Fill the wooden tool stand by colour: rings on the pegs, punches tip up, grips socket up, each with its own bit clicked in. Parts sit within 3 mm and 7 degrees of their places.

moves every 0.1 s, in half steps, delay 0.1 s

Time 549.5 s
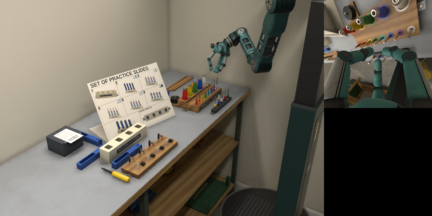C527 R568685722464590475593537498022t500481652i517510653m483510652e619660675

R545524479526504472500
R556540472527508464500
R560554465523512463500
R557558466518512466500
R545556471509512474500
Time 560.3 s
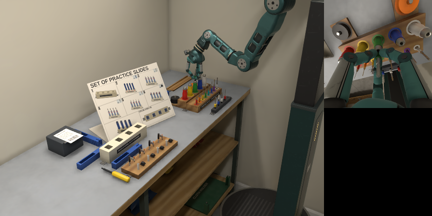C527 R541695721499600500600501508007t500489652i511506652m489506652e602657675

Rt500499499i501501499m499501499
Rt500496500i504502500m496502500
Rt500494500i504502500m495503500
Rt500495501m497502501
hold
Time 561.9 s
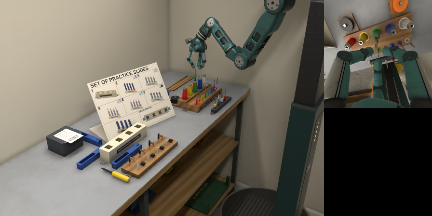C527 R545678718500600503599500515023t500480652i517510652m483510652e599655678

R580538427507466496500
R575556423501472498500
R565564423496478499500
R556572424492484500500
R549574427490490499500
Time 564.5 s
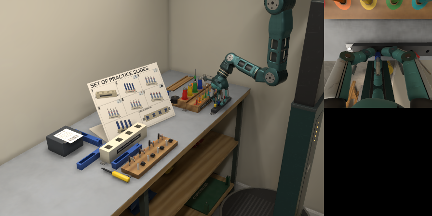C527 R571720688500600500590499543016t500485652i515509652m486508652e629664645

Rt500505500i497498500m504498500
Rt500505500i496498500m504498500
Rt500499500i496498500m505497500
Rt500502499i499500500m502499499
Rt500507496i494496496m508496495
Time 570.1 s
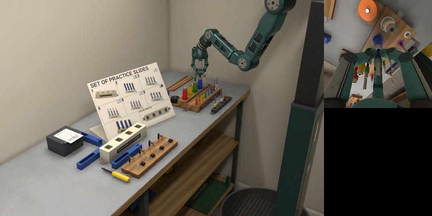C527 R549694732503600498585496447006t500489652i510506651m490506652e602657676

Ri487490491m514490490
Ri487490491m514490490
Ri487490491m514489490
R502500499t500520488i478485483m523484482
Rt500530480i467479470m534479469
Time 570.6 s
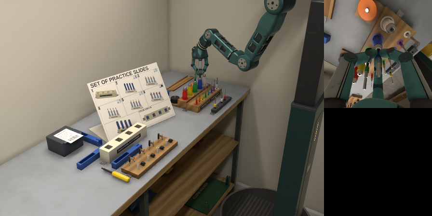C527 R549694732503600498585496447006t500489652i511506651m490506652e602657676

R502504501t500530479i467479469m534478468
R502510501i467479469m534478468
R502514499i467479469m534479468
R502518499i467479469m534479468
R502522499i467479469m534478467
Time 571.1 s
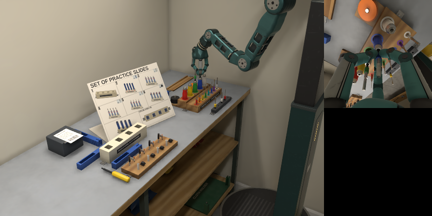C527 R549694732503600499585497447004t500491652i510506651m491505651e603657676

R502524499i467479470m534478468
R502524499i467479469m534479468
Ri467479469m534479468
R502512499i467479469m534479468
R505504497i467479469m534478468
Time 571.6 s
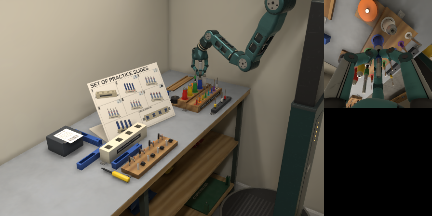C527 R549695732502600499585497447004t500491651i510506651m491505651e603657676

R502500499i467479469m534478468
Ri467479469m534478468
Ri467479469m534478468
Ri467479469m534478468
Ri467479469m534478468
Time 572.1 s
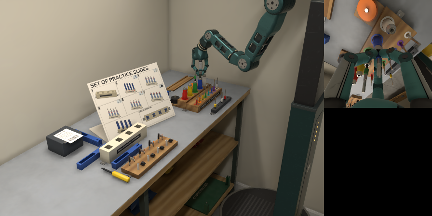C527 R549695732503600498585496447004t500490652i510506651m491505651e603657676

Ri467479469m534478468
Ri467479469m534478468
Rt500516491i481488487m519488487
Rt500499500i499500500m501500500
Ri501500500m499500500
Rt500499500i501501500m499501500
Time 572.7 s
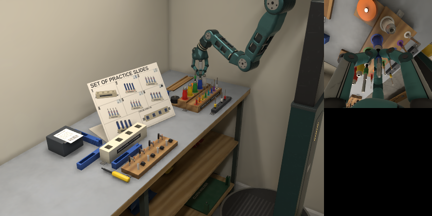C527 R549695732503600498585496447006t500489652i511506651m490506652e603657676

Rt500499499i501501499m499501499
Rt500498499i502501499m498501499
Rt500494500i505503500m496503500
Rt500494501
Ri503502502m497502501
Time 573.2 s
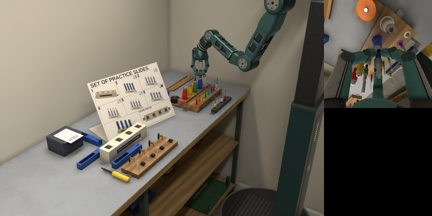C527 R549695732503600498585496447014t500485652i514508651m487508651e603657676

Ri500500501
hold
hold
R500488500t500499500i501500500m499501500
R500474500
R500458500
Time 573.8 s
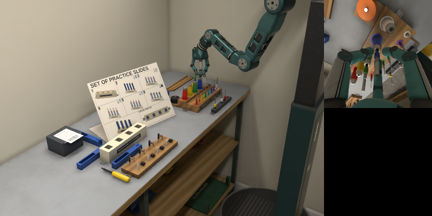C527 R549694732503600498585496447021t500481652i516509652m484509652e603657676

R500448500
R500434500
R502430494500498500500
R510446465501478496500
R521472433502454492500
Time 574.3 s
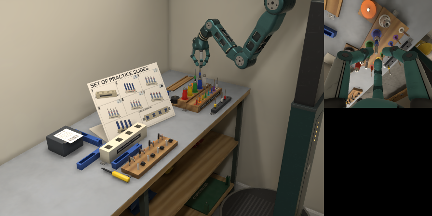C527 R550679731503600499585497448023t500480652i517510652m483510652e600655679

R529500410503440490500
R531518405504436493500
R531534403503436497500
R531544403500438500500
R532554401498442501500
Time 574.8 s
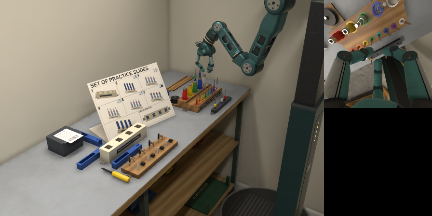C527 R556680711508600505599493493023t500480652i517510652m483510652e607660669

R531560403497448503500
R531564405494456507500
R529564410490462507500
R522560427490474506500
R516550450491486502500
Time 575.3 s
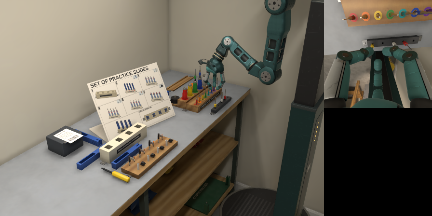C527 R564695686501600504593497537023t500480652i517510652m483510652e624664650

R509530474
hold
hold
hold
R499526502
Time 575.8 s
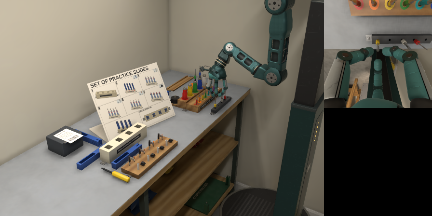C527 R566702679500600501591499542023t500480652i517510652m483510652e630664646

R498552501
R500566500
R500562500499500502500
R500550500
R500536500
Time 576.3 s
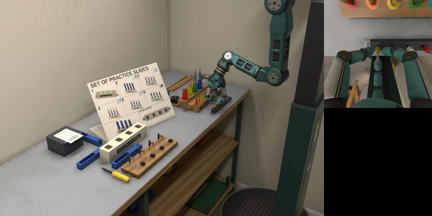C527 R566715680500600500591500542023t500480652i517510652m483510652e631664644

R500522500
R500514500
R500506500
hold
hold
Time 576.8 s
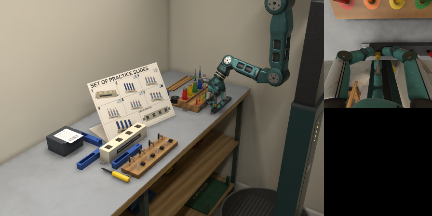C527 R566720680500600500591500542023t500480652i517510652m483510652e632663644

Rt500503500i498499500m502499500
Rt500505500i496498500m504498500
Rt500505500
Rt500505500i496498500m504498500
Rt500505500i496498500m504498500
Rt500505500i496498500m504498500
Rt500500499i496498500m504498500
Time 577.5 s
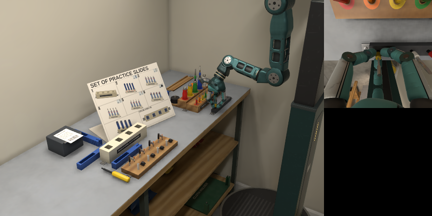C527 R566720680500600500591500542011t500487653i512507652m488507652e632663644

Rt500503499i497498499m503499499
Rt500508496i491495495m508495495
Rt500513494i486492491m514492491
Rt500514492i484491489m516491489
Rt500513493m515491490
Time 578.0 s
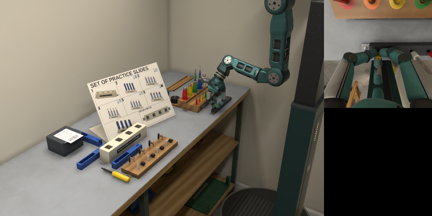C527 R566720680500600500591500542007t500489652i511506652m490506652e632663644

R500500500i485491490
hold
hold
R500488500
R500474500
R500460500
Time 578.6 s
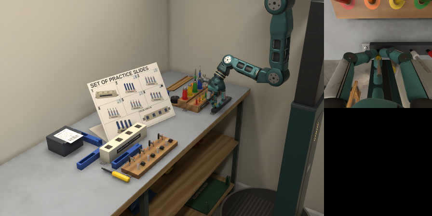C527 R566718679500600500591500542006t500489652i510506652m490506652e632663644

R500450500
R500440500
R500440500
R500462500
R500486500
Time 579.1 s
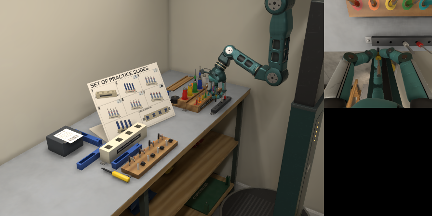C527 R566705680499600500591500542006t500489652i510506652m490506652e631664645

hold
hold
R483482516502494499500
R465462536504488499500
R449438556508482500500
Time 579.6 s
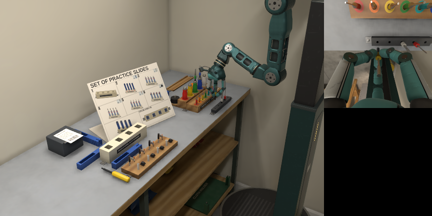C527 R564702681500600501590499545006t500489652i510506652m490506652e629664647

R440428566510480501500
R428432573508484500500
R419450575502490499500
R413470573499498498500
R415486568495502496500
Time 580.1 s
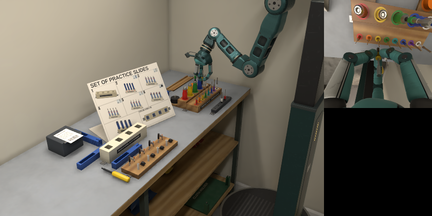C527 R546687699500600506583497556006t500489652i510506652m490506652e607661665

R430500551492506498500
R451504534494506498500
R477504516
hold
R501500498499500502500
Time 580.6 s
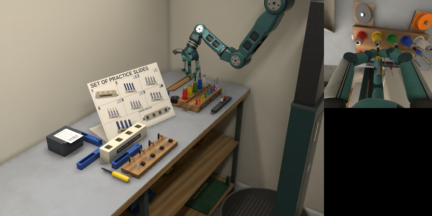C527 R533687709503600502585497553006t500489652i510506652m490506652e593653677

hold
R500502500
R500502500500498500500
R500502500500486500500
R500502500500476500500
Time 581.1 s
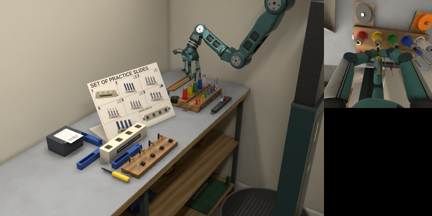C527 R533687709502600502584498554006t500489652i510506652m490506652e593653677

R500502500500480500500
hold
Ri485490490
Ri485490490
R500498500500504500500i485490490
R499498502500516500500i485490490
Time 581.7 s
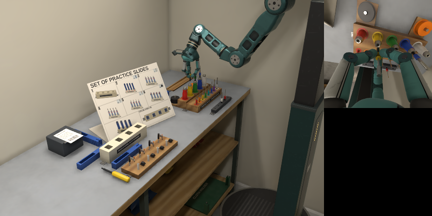C527 R533687709502600502578498563006t500489652i510506652m490506652e592652678

R499498502500526500500i485490490
R500498500500522500500i485490490
Ri485490490
Ri485490490m514491490
Ri485490490m514491490
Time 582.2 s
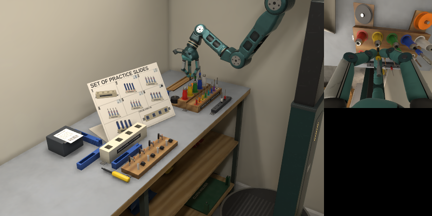C527 R533687709502600501586498551006t500489652i510506652m490506652e593653677

R500502500i485490490m514491491
R500506500i485490490m514491491
R501510498i485490490m514491491
R502512499i485490490m514491491
R500512500i485490490m514491491
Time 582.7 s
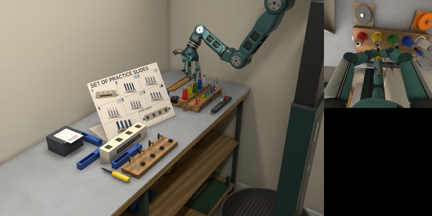C527 R533688709502600501586498551006t500489652i510506652m490506652e594653677

R499512502i485490490m514491491
R500512500i485490490m514491491
R500512500i485490490m514491491
R500512500i485490490m514491491
R500512500i485489490m514491491
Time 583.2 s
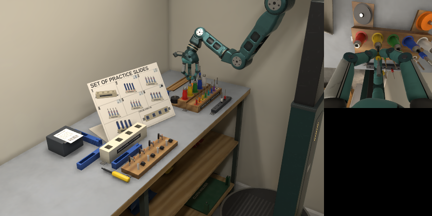C527 R533691709502600501586498551006t500489652i510506652m490506652e594654676

R500512500i485489490m514490491
R500512500i485489490m514490491
R502514499i485489490m514490491
R500500500i485489490m514490491
Ri485489490m514490491
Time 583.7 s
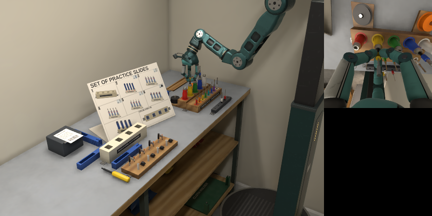C527 R533693709502600502586498551006t500489652i510506652m490506651e595654676

Ri486489490m514490491
Ri486489490m514490491
Ri485489490m514490491
Ri485489490m514490491
Ri486489490m514490491
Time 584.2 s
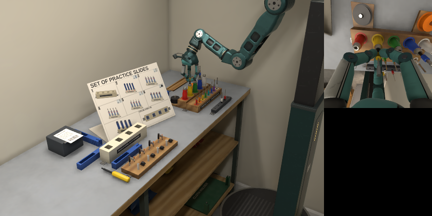C527 R533693709502600501586498551006t500489652i510506652m490506652e595654676

Rt500515492i483488488m517489489
R502500499t500524485i472482477m527483478
R502502499502500501500t500530479i466478467m534479468
R502508499i466478467m534479468
R502512499i466478467m534479469
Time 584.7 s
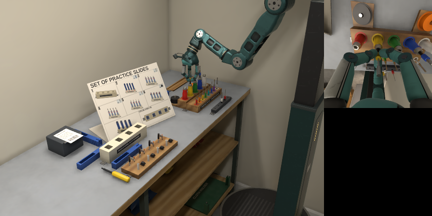C527 R533693709502600502586498551005t500490652i510506652m491505651e595655676

R502516499i466478467m533479469
R501520498i466479468m533479469
R500522500i466479468m533479469
R500524500i466479468m533479469
Ri466479468m533479470
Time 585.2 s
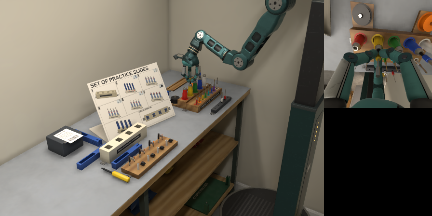C527 R533695709501600503586498551004t500490652i510506651m491505651e595655675

Ri466479468m533479470
R502508499t500529479m534480468
R502498499
R500498500
hold
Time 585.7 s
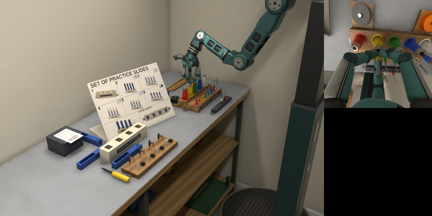C527 R533695709501600503586497552004t500490652i510506651m491505651e596655675

R500500500
hold
hold
hold
Rt500524484i471483476m529483476
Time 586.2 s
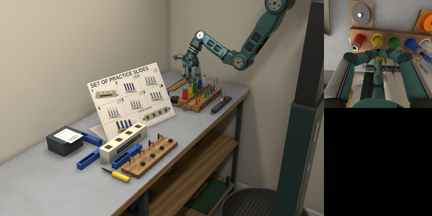C527 R533695709502600502586497551004t500490652i510506651m491505651e596655675

Rt500510495i488493493m512493493
Rt500499500i500500501m500500501
Rt500499500i501500500m499500500
Rt500499499i501501499m499501499
Rt500499499i501501499m499501499
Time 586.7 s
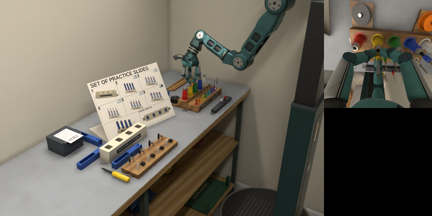C527 R533695709502600502586497551009t500488652i511507652m489506652e596655675

Rt500495500i503502500m496502500
Rt500494500i505503500m495503500
Rt500495501i503502501m496502501
hold
hold
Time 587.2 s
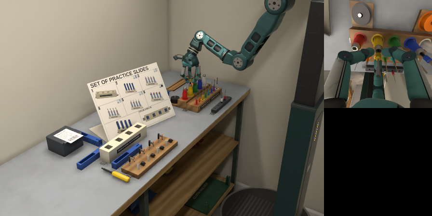C527 R533695709502600502586497551020t500482652i516509652m485509652e596655675

hold
R500488500i501500500m499500500
R500476500
R500458500
R500446500
R500434500
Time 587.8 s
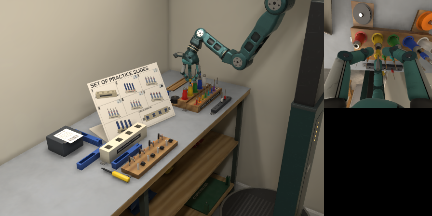C527 R533690709502600502586497551022t500481653i517510652m483510652e595654676

R506432500
R536446498506500502500
R570470495510502503500
R600492490512510503500
R613504488512518503500
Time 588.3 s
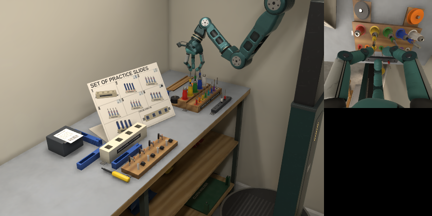C527 R540677708500600506586497551022t500481653i517510652m483510652e596655676

R616516485508524502500
R612528479502528499500
R604544477498534499500
R596558477494542500500
R583574484489548503500
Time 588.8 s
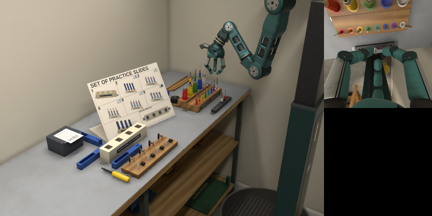C527 R568682704500599511595497531022t500481653i517510652m483510652e617663661

R569586492487550503500
R543580508489542501500
R518562517492530500500
R503536518496514501500
hold
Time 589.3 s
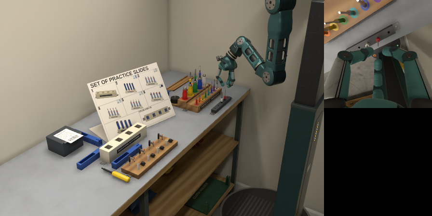C527 R583700703500600501600500494022t500481653i517510652m483510652e627664645

R499500502500500500500
hold
hold
R499526498
R496552499
